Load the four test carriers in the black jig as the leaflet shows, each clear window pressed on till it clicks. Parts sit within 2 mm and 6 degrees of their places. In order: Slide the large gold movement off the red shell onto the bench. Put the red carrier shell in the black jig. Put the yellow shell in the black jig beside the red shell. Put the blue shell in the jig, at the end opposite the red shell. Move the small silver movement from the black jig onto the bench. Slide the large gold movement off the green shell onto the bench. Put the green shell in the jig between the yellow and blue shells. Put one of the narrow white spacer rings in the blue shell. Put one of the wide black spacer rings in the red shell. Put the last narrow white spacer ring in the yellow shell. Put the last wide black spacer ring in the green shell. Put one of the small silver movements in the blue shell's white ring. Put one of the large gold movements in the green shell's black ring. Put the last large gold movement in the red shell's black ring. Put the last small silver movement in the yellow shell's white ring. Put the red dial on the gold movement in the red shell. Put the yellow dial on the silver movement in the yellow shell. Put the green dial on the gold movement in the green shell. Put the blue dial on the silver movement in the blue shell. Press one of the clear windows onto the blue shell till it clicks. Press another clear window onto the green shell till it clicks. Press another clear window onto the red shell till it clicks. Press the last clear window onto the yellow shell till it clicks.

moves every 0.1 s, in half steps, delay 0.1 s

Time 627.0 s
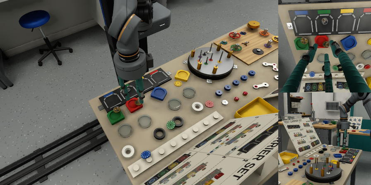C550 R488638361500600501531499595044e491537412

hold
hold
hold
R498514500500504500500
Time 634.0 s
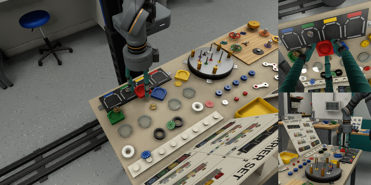C550 R494640376500600499547501588063e496532423

R560502579
R558502577
R548508563502502498500
R533514544
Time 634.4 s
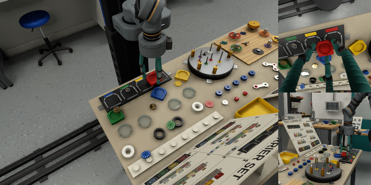C550 R507641392500600499547501588063e504528437

R517510521
hold
hold
R500500500
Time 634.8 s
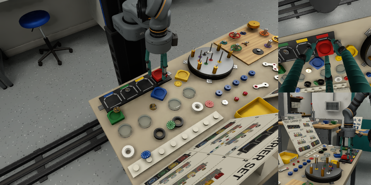C550 R512643398501600500548499588063e506528440

R500502500
R500506500
R500510502500502500500
R500512502
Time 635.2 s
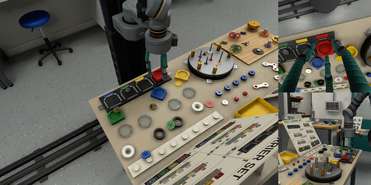C550 R512643398501600501548499588062e506528439

R500514500
hold
hold
hold
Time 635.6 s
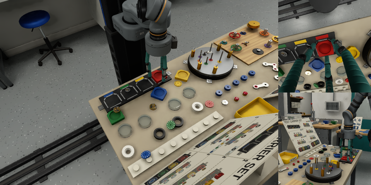C550 R512646398501600500549499587063e507528437

R500500500500500500510
R500500500500500500508
hold
hold
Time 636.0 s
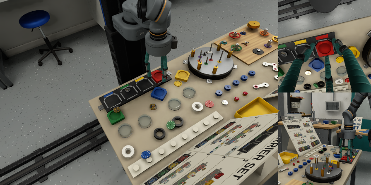C550 R512646398501600500549499587071e507528437

R500494500
R504482501
R526476500500500500470
R562478502
